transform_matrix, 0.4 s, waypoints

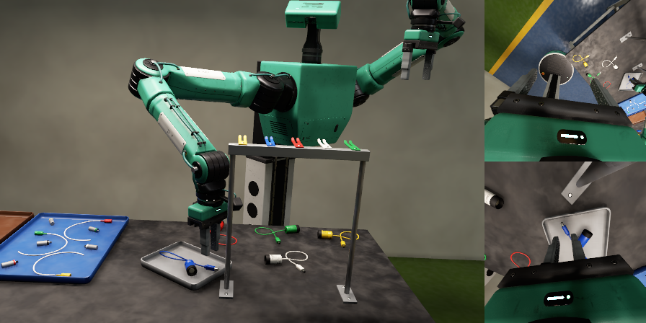R 340 -656 64, 0 3 -100, 22 -98 -3, 24. L 498 -64 499, 0 0 -100, 0 -100 0, 110. Camera 1114 -1240 532, -73 64 -24, 65 76 5
right matrix: 0.975 0.220 0.001 0.340 0.220 -0.975 0.029 -0.656 0.007 -0.029 -1.000 0.064; gripper: 0.024
left matrix: 1.000 0.001 -0.003 0.498 0.001 -1.000 0.002 -0.064 -0.003 -0.002 -1.000 0.499; gripper: 0.110

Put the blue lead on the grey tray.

right matrix: 0.972 0.219 -0.087 0.296 0.219 -0.976 -0.003 -0.682 -0.085 -0.016 -0.996 0.128; gripper: 0.091
left matrix: 1.000 0.001 -0.001 0.498 0.001 -1.000 0.001 -0.064 -0.001 -0.001 -1.000 0.500
